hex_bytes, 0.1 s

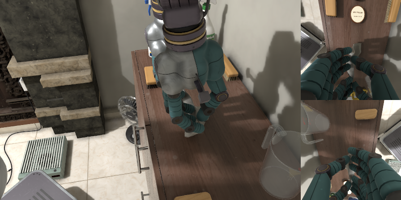R 104 478 460, 18 98 4, -97 18 -15, 2, tips 0 -18 232, 37 1 233, 0 12 236, -37 5 233. L 80 478 603, 17 98 3, 97 -17 15, 2, tips 0 15 230, 37 -8 233, 0 -15 234, -37 -12 233. Camera 631, -2 67 74, 100 4 0

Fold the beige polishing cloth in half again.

7DA7A279784C7FC7FEFFF800800800800800800800800800800800800825866799798800806FFD800800800800800800800800800800800800
